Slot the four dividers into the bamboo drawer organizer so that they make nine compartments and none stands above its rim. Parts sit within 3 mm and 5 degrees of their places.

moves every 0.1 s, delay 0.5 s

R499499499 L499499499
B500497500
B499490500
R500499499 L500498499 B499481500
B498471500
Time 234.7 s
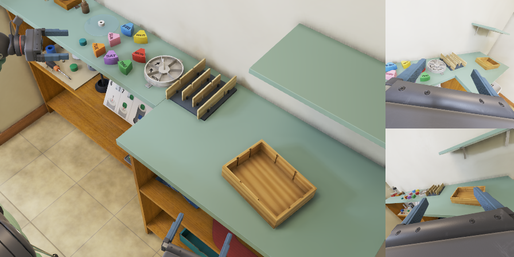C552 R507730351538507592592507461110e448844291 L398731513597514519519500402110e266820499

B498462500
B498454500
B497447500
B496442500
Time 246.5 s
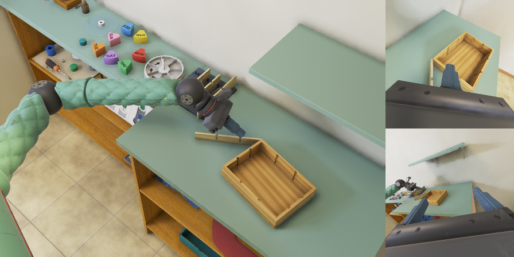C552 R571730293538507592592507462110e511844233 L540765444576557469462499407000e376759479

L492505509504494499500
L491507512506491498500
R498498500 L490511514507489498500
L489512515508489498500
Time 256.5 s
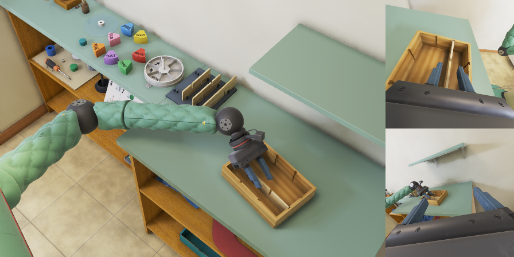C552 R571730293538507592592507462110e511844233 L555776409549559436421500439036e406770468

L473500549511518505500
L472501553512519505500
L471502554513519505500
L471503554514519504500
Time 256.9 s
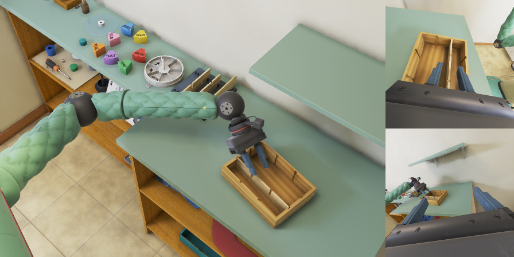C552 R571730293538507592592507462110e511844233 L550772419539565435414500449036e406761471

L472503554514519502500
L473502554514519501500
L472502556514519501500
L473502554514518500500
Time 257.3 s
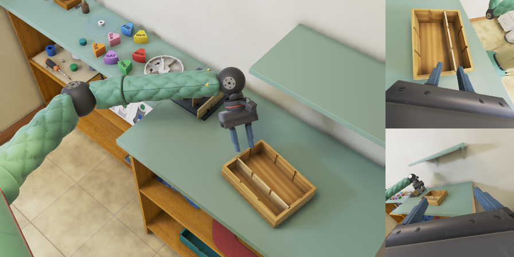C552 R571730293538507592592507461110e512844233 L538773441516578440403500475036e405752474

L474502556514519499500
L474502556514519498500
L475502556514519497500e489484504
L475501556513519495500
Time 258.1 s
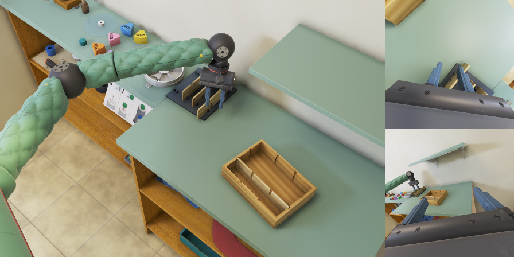C552 R571730293538507592592507462110e511844233 L516776490492596475405500531036e397736478

L488500528506510496500
L492500518504506497500
L496499509503503498500
hold
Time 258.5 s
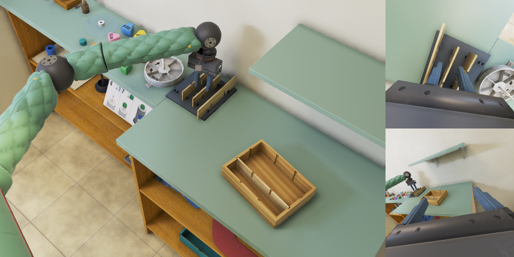C552 R571730293538507592592507462110e511844233 L506776514497600495418500557036e388732481

hold
hold
L498502500
L498506500
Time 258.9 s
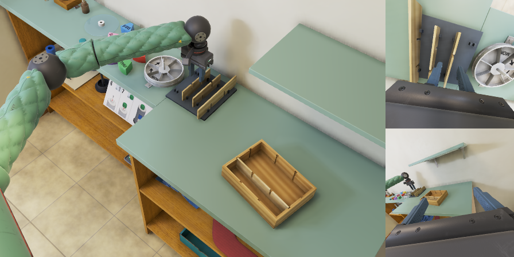C552 R571730293538507592592507462110e511844233 L504777521500600500423500564036e384732481

L499511500499501500500
L499515499
L499518499
L499519500
L499516500
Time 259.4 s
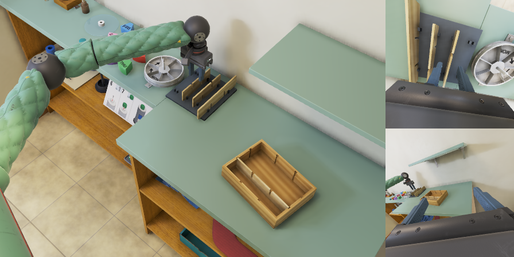C552 R571730293538507592592507462110e511844233 L504778521500600501423500564036e383733482

L499513499
L499507499
L499503500500500500464
hold
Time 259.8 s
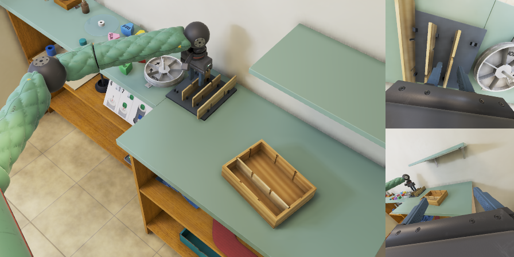C552 R571730293538507592592507462110e511844233 L504785521500600500424500565036e384736481

hold
hold
hold
L498496500
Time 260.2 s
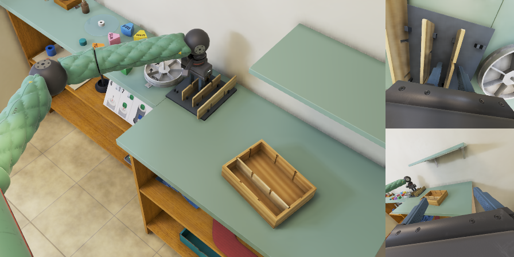C552 R571730293538507592592507462110e511844233 L504790521500600500424500565036e384738481

L498493500
L499489499
L499484499
L499479499500499500500
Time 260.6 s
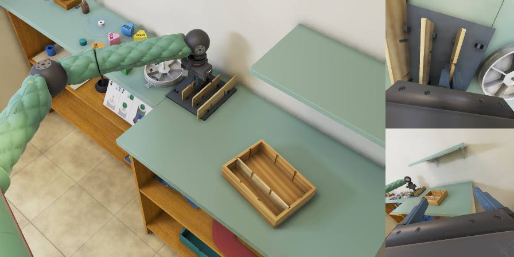C552 R571730293538507592592507462110e511844233 L504791521500600500424500565004e384738481

L500477497500498500500
L504479490500493500500
L508481483500488500500
L513486474500481500500
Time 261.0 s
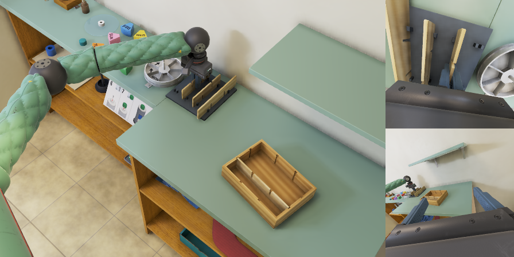C552 R571730293538507592592507462110e511844233 L504787521500600500424500565004e384737481

L517491466500475500500
L521495458500470500500
L524497453500466500500
L525499450500463500500
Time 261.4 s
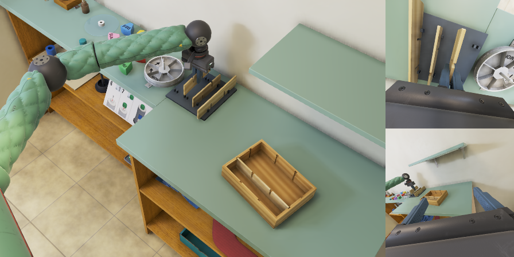C552 R571730293538507592592507461110e511844233 L506778517500600500417500556004e385733481

L525499452500464499500
L525498452500464499500
L525498451499464500500
L524499451500464500500
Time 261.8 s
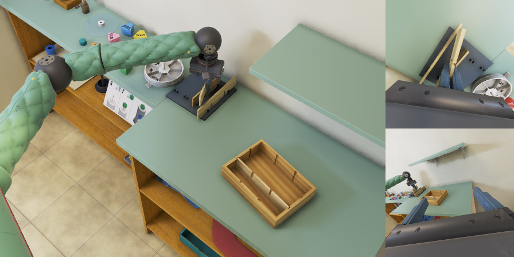C552 R571730293538507592592507461110e511844233 L517776497499600500400499509004e391733480

L525499450500463499500
L525499451500463499500
L525499451500463500500
L525499452500464500500
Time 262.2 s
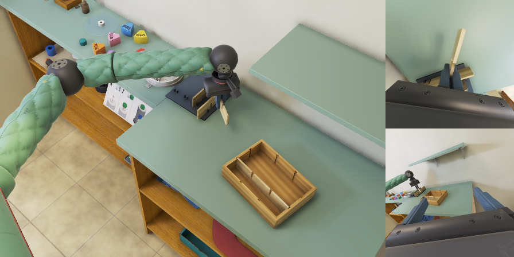C552 R571730293538507592592507462110e511844233 L527776479500600500407500462004e401735477

L525498452500464499500
L525498451500463499500
L525498450500463500500
L524499451500464500500
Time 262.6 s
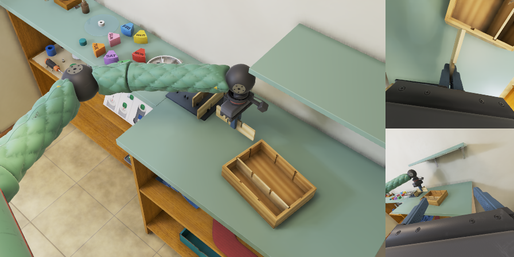C552 R571730293538507592592507461110e512844233 L538776457500600500442500419004e414737472

L524499452500464499500
L524499453500465499500
L521499459500469500500
L517500466500474500500
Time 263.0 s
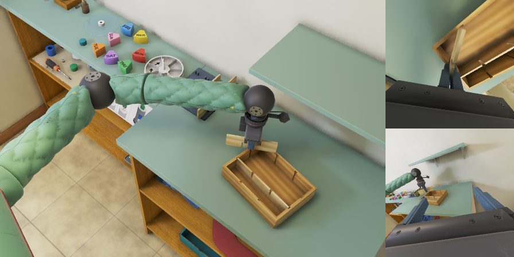C552 R571730293538507592592507461110e512844233 L551776433500600500499500400004e428739465

L513500474500480499500
L507501483500487499500
L503500491500493500500
L500500496
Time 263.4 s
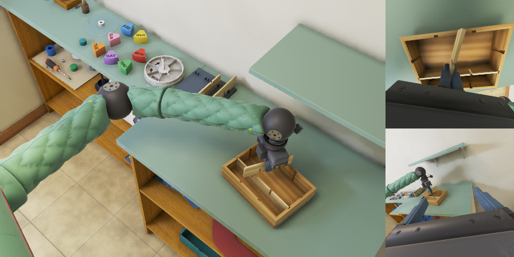C552 R571730293538507592592507461110e512844233 L561777416500600500542500409004e442740456

hold
hold
hold
L499498500500499499500
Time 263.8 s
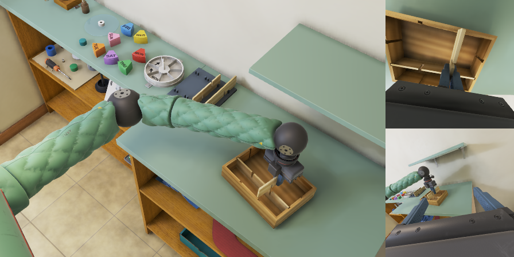C552 R571730293538507592592507462110e512844233 L565777407500600501561501421004e448741451

L500500500
L500501500
L499503500
L499504500
L499504500
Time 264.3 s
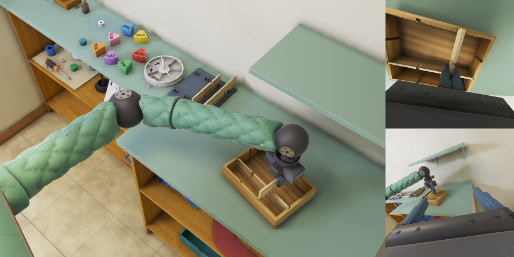C552 R571730293538507592592507461110e512844233 L565778407500600501562500421004e448741451

L498503500
L498503500
L499504500
L499504500
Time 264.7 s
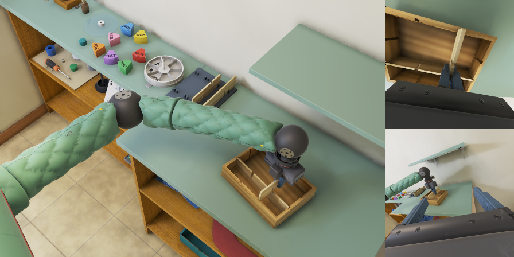C552 R571730293538507592592507462110e512844233 L565780407501600500562500421004e448742451

L498504499
L498504500
L499504500
L499504500
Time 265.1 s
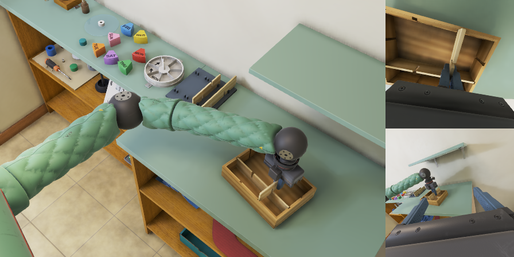C552 R571730293538507592592507462110e512844233 L565782407501600501562500421004e448743451

L498504499
L498504500
L499503500
L499504500
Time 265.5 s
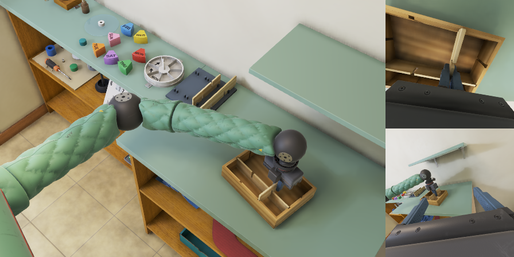C552 R571730293538507592592507462110e512844233 L565784407501600501562500421004e447745451

L499504499
L499504500
L498503500
L498504500
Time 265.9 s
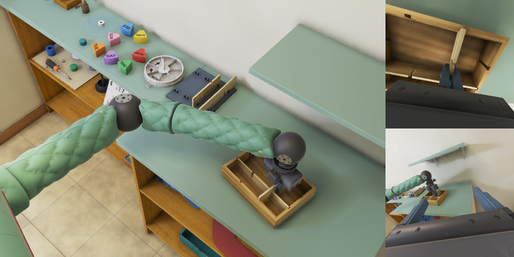C552 R571730293538507592592507462110e512844233 L565787407501600501562500421004e447746451

L499503500
L499503500
hold
hold
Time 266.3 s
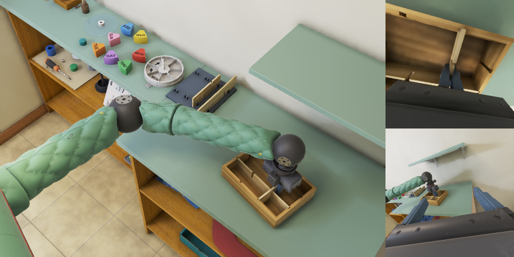C552 R571730293538507592592507462110e512844233 L565790407501600500562500421004e447747451

hold
L499499500499500500532
hold
hold
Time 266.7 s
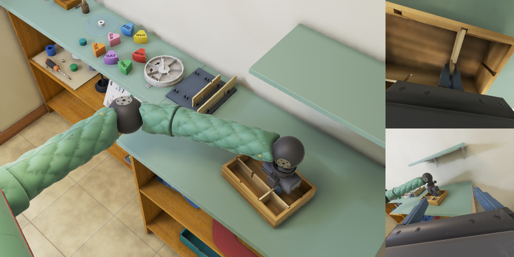C552 R571730293538507592592507462110e512844233 L565791407500600501562500421004e447748451

hold
hold
hold
L498496499
L498494499
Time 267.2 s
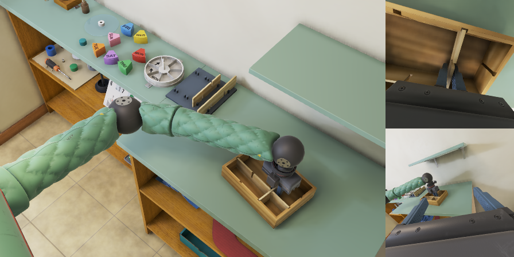C552 R571730293538507592592507462110e512844233 L565791407500600500562500421034e447748451

L499490500
L499486500
L498481500
L497477501501500499500
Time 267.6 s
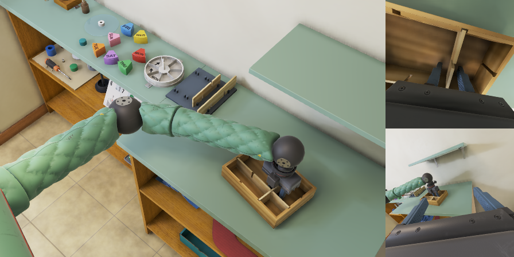C552 R571730293538507592592507462110e512844233 L565791407500600500562499421036e447748451

L495476507501499498500
L492477514502499497500
L488482523504499496500
L484487532505498494500
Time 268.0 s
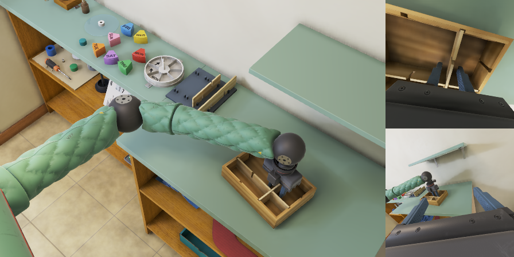C552 R571730293538507592592507462110e512844233 L565786407500600500562500421036e447746451

L480492539506498492500
L477494546508497491500e463503523
L475495549509497490500
L474496550509497490500
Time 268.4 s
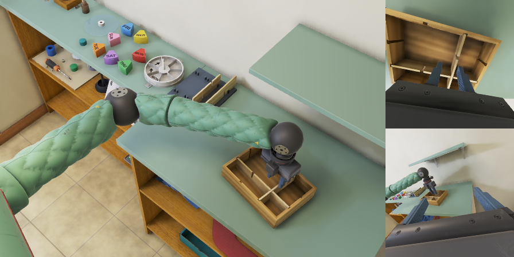C552 R571730293538507592592507462110e512844233 L562777413505600504563500422036e443740456

L474497550509497490500
L474497550509497490500
L474496551509497490500
L474496551509497491500
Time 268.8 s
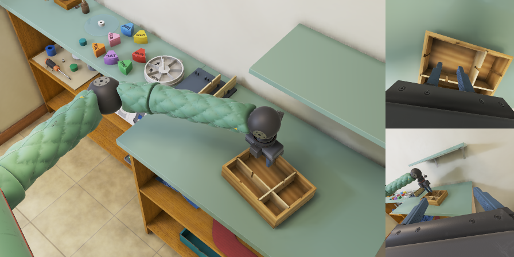C552 R571730293538507592592507462110e511844233 L552775435519597517566500425036e426740466

L474496551509497491500
L474496549509497491500
L474495549510497491500
L474495550510497491500
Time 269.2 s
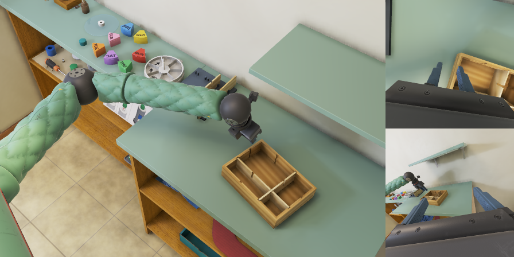C552 R571730293538507592592507462110e511844233 L543774454531591529569499428036e406740475

L473495550510497491500e459502506
L473495551510497491500
L475495549509497491500
L478497544509498492500
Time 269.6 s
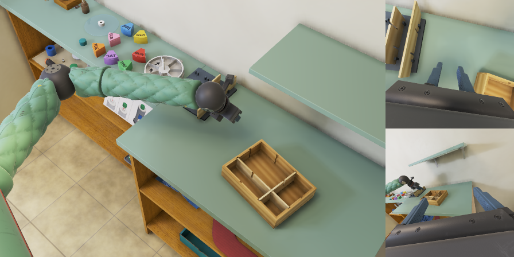C552 R571730293538507592592507462110e511844233 L532772477541581542572500431036e387742480

L481498539508498493500
L485500531506498495500
L490501520504499497500e491502500
L494501512503499498500e496501500
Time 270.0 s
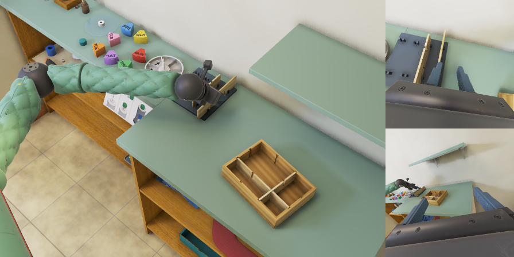C552 R571730293538507592592507462110e511844233 L521771498549568555575499434036e369743482

L497499506
hold
hold
L499499499
